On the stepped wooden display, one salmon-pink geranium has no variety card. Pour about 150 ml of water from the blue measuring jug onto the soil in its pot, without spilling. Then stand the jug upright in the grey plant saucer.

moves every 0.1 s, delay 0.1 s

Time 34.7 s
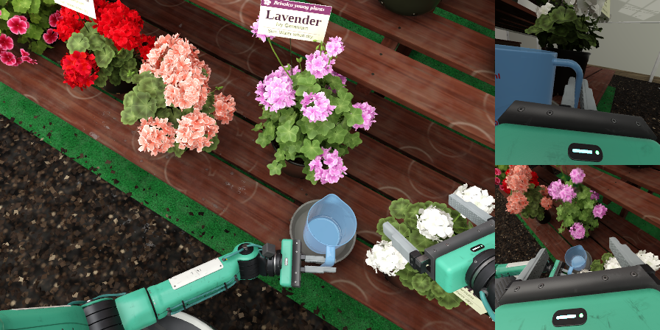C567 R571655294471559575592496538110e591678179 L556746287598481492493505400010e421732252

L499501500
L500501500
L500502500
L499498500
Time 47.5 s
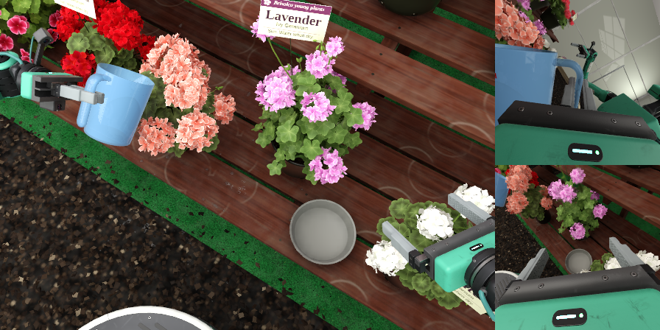C567 R570655295471559575592496538110e591678179 L431664351593488466470422445010e316649304

hold
hold
hold
hold
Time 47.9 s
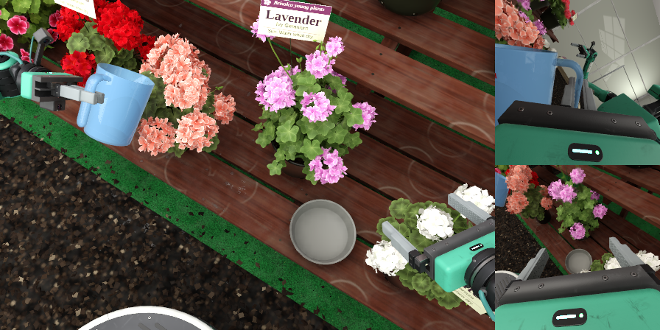C567 R570655295471559575592496538110e591678179 L431664351593488466470422445010e316649304

hold
hold
hold
L503496500497500502500
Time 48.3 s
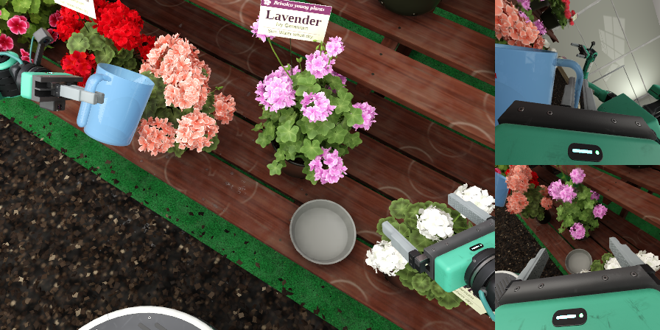C567 R570655295471559575592496538110e591678179 L431664351593488466470422445010e316649304

L505494501494500504500
L506492504492500505500
L506491508491500505500
L506492509492499505500
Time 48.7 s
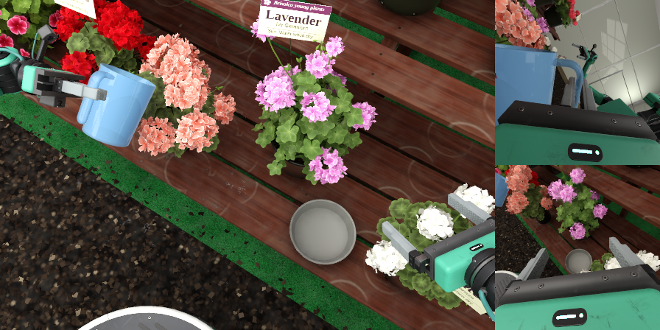C567 R570655295471559575592496538110e591678179 L433661353594490467475414455010e317649305

L505493507494499504500
L503494505495500502500
L502496503497500501500
L501497501498500501500
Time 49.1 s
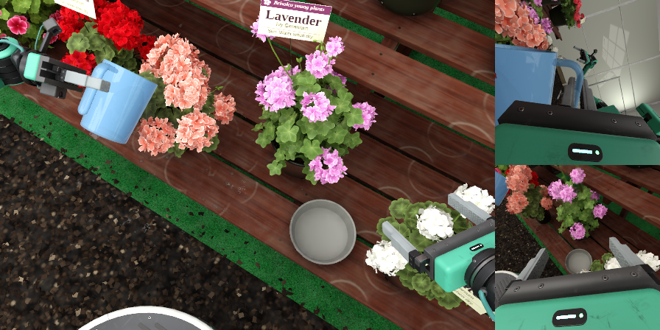C567 R570655295471559575592496538110e591678179 L435660356594492468479410461010e319650307

L501497500
hold
L500498500500500500500
hold
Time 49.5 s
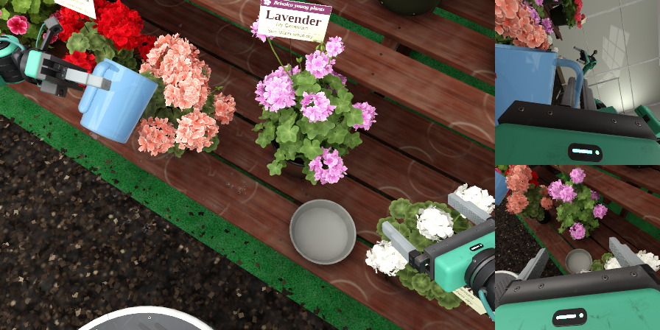C567 R570655295471559575592496538110e591678179 L435659356595492468480409462010e319650307

hold
L501498499499500500500
hold
hold
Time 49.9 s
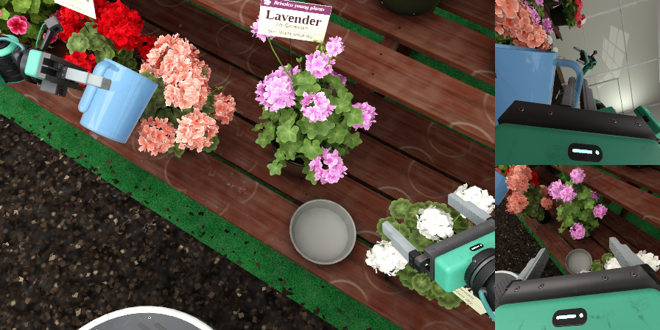C567 R570655295471559575592496538110e591678179 L435659356595492468480409463010e319651307

hold
hold
hold
hold
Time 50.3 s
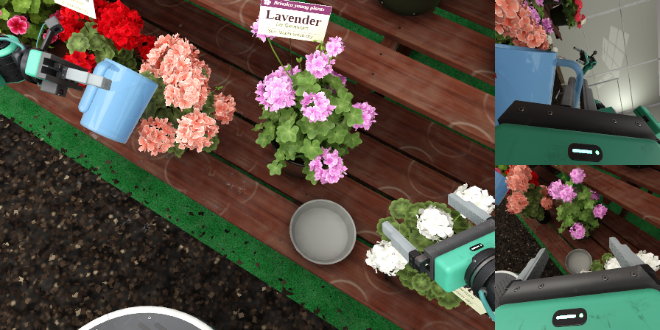C567 R570655295471559575592496538110e591678179 L435659356595492468480409463010e319651307

L500498500500500501500
hold
L501498499500500500500
hold
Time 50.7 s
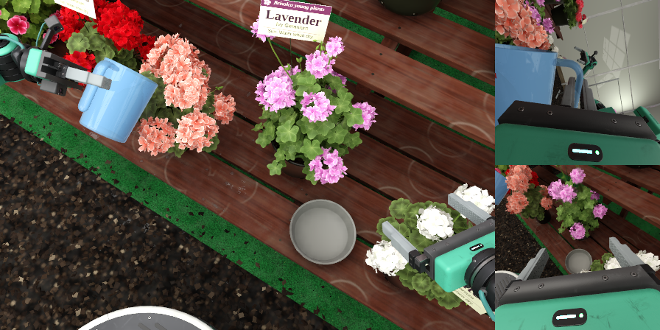C567 R570655295471559575592496538110e591678179 L435659356595493468481409464010e319651307

L500498499
hold
L499499498
L496503492506500497500
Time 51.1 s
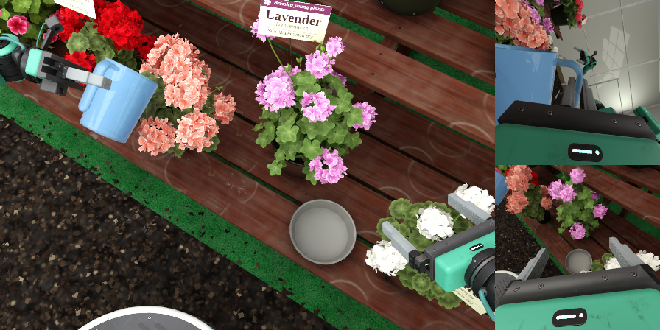C567 R570655295471559575592496538110e591678179 L435659356595493468481409464010e319650307

L493507485513500493500
L491508483515500491500
L491508484513501492500
L495504490508501496500
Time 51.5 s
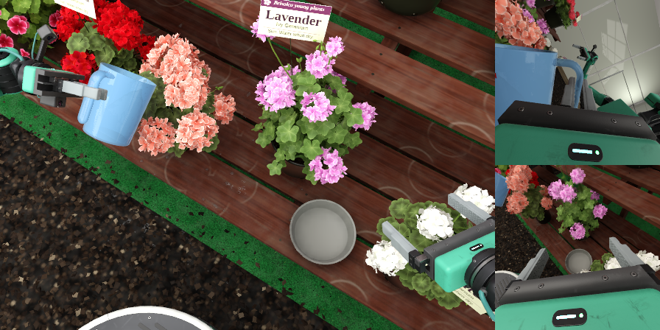C567 R570655295471559575592496538110e591678179 L432663350594489467471420447010e316649304

L498501496
L500499499501500500500
hold
L500498499
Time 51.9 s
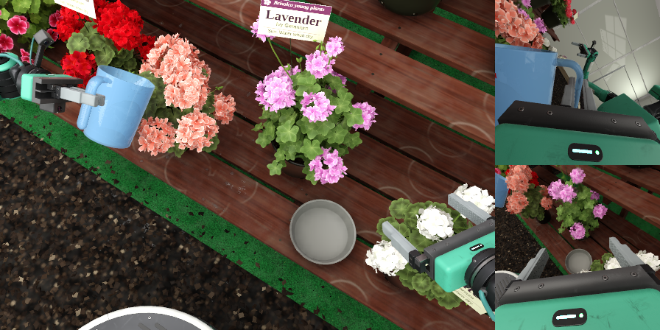C567 R570655295471559575592496538110e591678179 L432664349593489466471422445010e316648304

hold
hold
hold
hold
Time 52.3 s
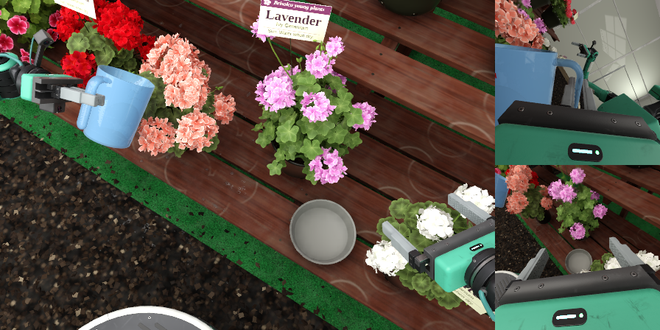C567 R570655295471559575592496538110e591678179 L432664349593489466471422445010e316648304

L500498499501500499500
hold
hold
hold
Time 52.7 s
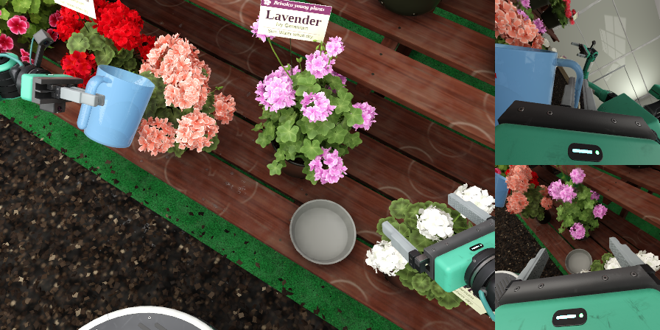C567 R570655295471559575592496538110e591678179 L432664349593488466470422445010e316648304

hold
hold
hold
hold
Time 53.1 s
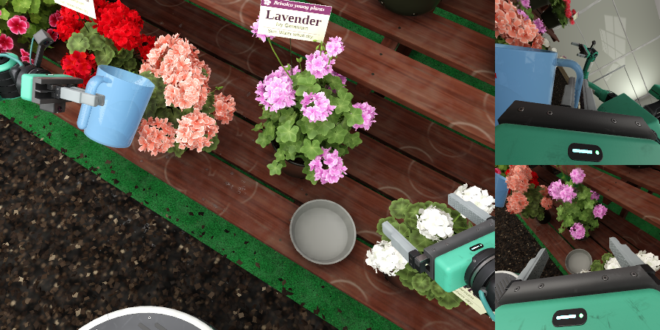C567 R570655295471559575592496538110e591678179 L432664349593488466470422445010e316648304

hold
hold
hold
hold
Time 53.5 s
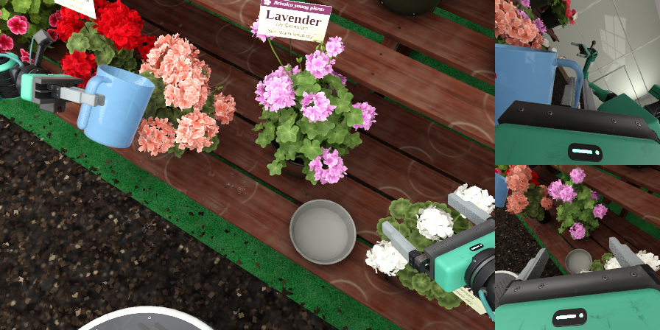C567 R570655295471559575592496538110e591678179 L432664349593488466470422445010e316648304

hold
hold
hold
hold
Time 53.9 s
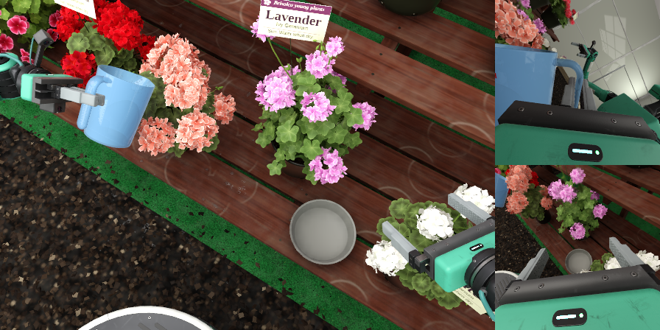C567 R570655295471559575592496538110e591678179 L432664349593488466470422445010e316648304

hold
hold
hold
hold
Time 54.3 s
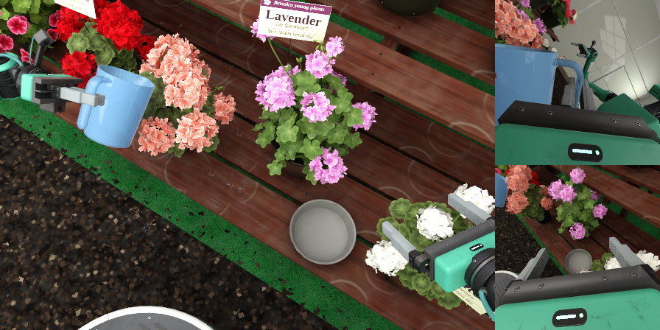C567 R570655295471559575592496538110e591678179 L432664349593488466470422445010e316648304

hold
hold
hold
hold
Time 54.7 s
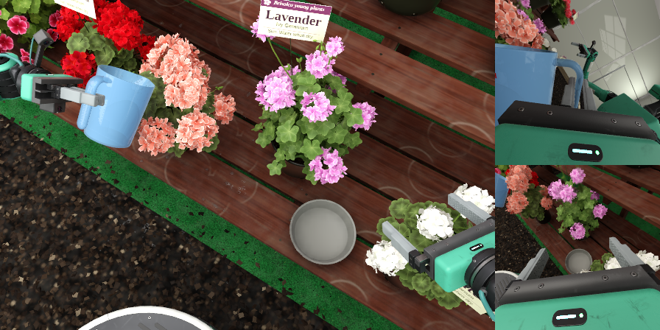C567 R570655295471559575592496538110e591678179 L432664349593488466470422445010e316648304

hold
L500494499
L499488498502500499500
L497477497504500498500
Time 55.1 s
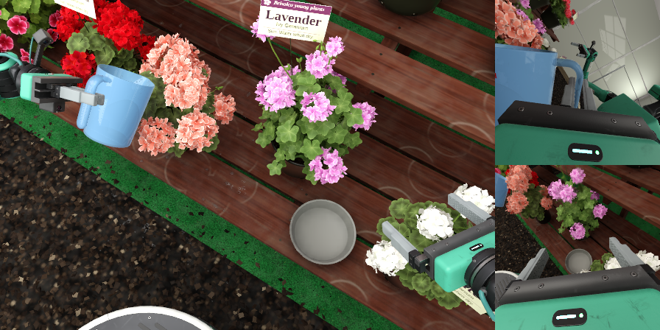C567 R570655295471559575592496538110e591678179 L431662349593488466470423444010e315648303

L495467497505500497500
L494456496507500496500
L494449495508500496500
L500446491509499495500
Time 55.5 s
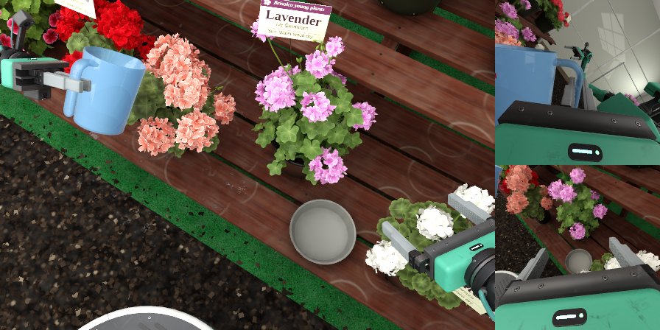C567 R570655295471559575592496538110e591678179 L429645348593487465467429437010e313642301

L508450486510499494500
L523465480510498495500
L537482475509498495500
L544494472508498495500
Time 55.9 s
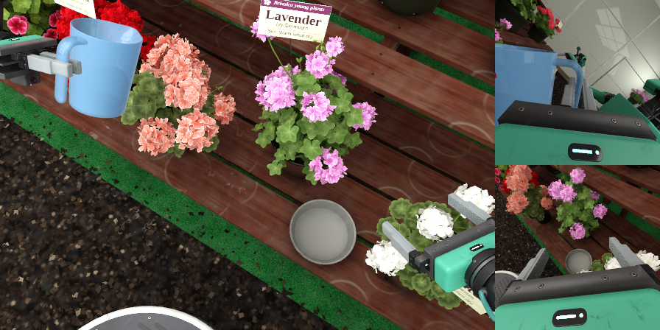C567 R570655295471559575592496538110e591678179 L438630341593486465464441427010e314642302

L547501471507497496500
L546503471507497497500e520523519
L547503471507497497500e523522521
L547503472507497497500e528524523
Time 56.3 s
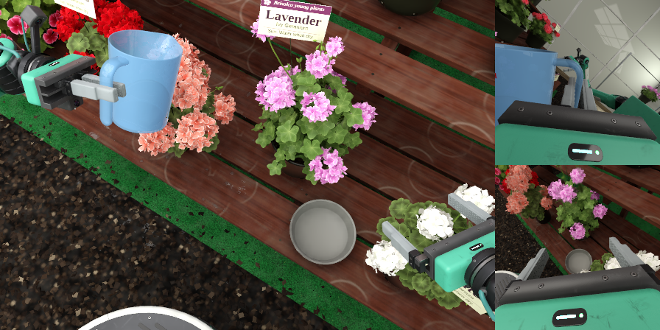C567 R570655295471559575592496538110e591678179 L455631331593485467464450421010e319649308

L548503471508497497500
L547504471508497497500
L547503471507497497500
L547504471507497497500
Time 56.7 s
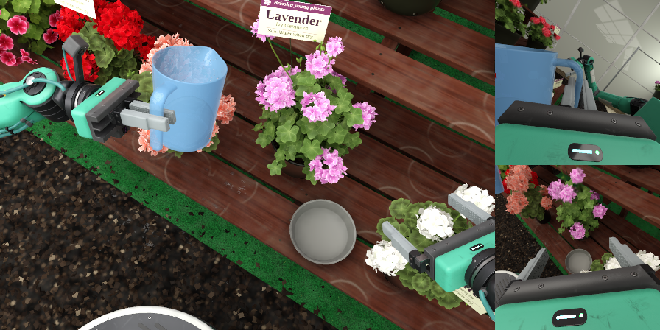C567 R570655295471559575592496538110e591678179 L475632319594484470466460415010e332659318

L547504471508497497500
L546507472508497497500
L546512472508497497500
L544519473507496497500
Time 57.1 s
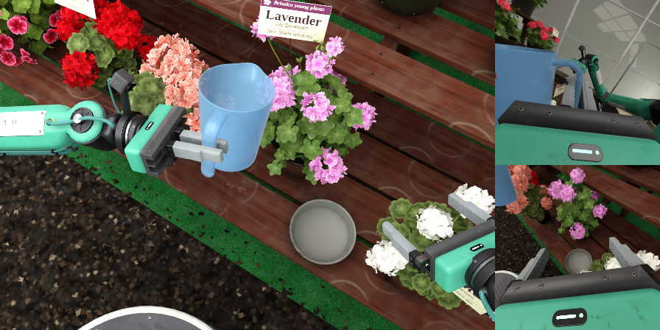C567 R570655295471559575592496538110e591678179 L498635306594483472468472409010e355663330

L542525474508496497500
L538532477507496498500
L535538479507497499500
L530542481506497499500
